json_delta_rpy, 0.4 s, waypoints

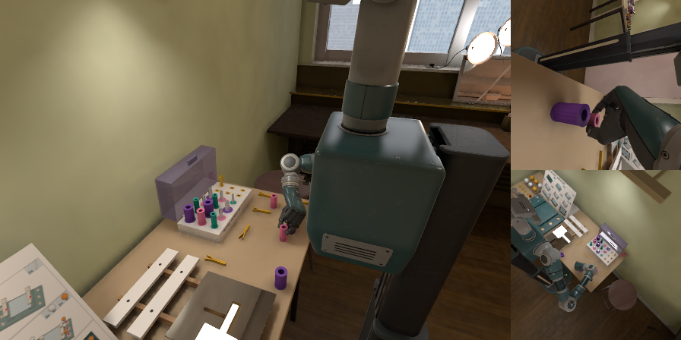R 224 -246 52, 34 47 -81, -81 59 0, 12, tips 15 26 124, 15 63 126, 7 44 65, -10 41 58, -21 40 52. Base. Camera 66 455 687, 31 -81 -49, -94 -35 -1

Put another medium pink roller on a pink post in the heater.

{"arm": {"position": {"x": 52.9, "y": -2.5, "z": 32.3}, "rotation": {"roll": -0.1, "pitch": 0.4, "yaw": -5.6}, "grip": 0.00, "thumb": {"thumb_x": 1.6, "thumb_y": 12.6, "thumb_z": -3.5}, "index": {"index_x": 1.9, "index_y": -12.9, "index_z": -3.5}, "middle": {"middle_x": 0.0, "middle_y": 1.0, "middle_z": -2.4}, "ring": {"ring_x": 0.0, "ring_y": 1.1, "ring_z": -1.2}, "little": {"little_x": -0.1, "little_y": 1.1, "little_z": -1.3}}, "base": {"forward": -0.2, "left": -0.1, "turn_left": 0.0}}
